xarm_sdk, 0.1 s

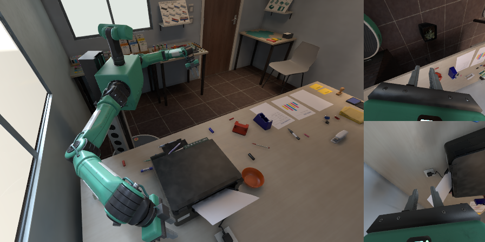R 447 -888 327, 51 -1 -86, -23 96 -15, 33. L 572 275 264, 36 -26 -89, 93 8 35, 26. Base. Camera 495 -1055 927, -3 75 -67, 100 2 -2
right.set_servo_cartesian([447.4, -887.9, 327.0, -169.9, 29.2, -161.5])
right.set_gripper_position(257)
left.set_servo_cartesian([572.1, 275.3, 264.5, 158.4, 15.8, 88.5])
left.set_gripper_position(199)
base.move(0.0, 0.0, 0.0)

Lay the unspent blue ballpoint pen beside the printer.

right.set_servo_cartesian([409.8, -910.1, 281.4, -171.7, 29.0, -166.4])
left.set_servo_cartesian([508.9, 288.3, 257.0, 170.0, 7.1, 89.8])
base.move(0.1, -0.1, 0.0)
